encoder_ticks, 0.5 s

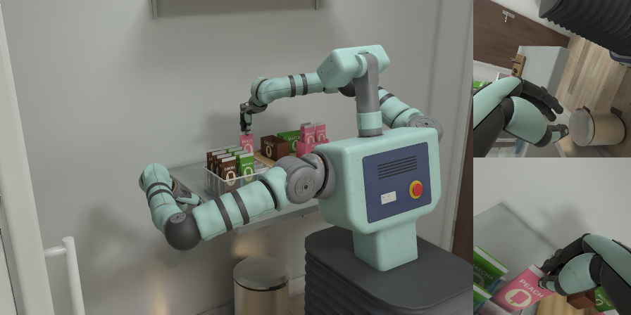R joints 126 26 -90 73 104 -89 110, 605 75 206, 8 3 -100, 99 -10 7, 0, tips 12 34 105, 20 45 106, 5 46 105. L joints 13 73 5 100 145 -96 -69, 433 376 21, 32 -16 -93, 23 97 -8, 13, tips 12 -27 104, 21 -53 105, 5 -52 105. Torso joints 181. Base. Camera -855 918 701, 83 -45 -33, -49 -87 -2
3486,2344,1020,2875,3231,1039,3296,0,12,34,105,20,45,106,5,46,105,2194,2879,2102,3189,3703,951,1263,13,12,-27,104,21,-53,105,5,-52,105,181,0,0,2048

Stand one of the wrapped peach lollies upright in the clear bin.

3455,2340,1002,2906,3184,1066,3329,0,14,51,98,18,37,103,5,40,102,2193,2880,2104,3189,3703,951,1262,14,12,-27,104,21,-53,105,5,-53,105,181,0,0,2048
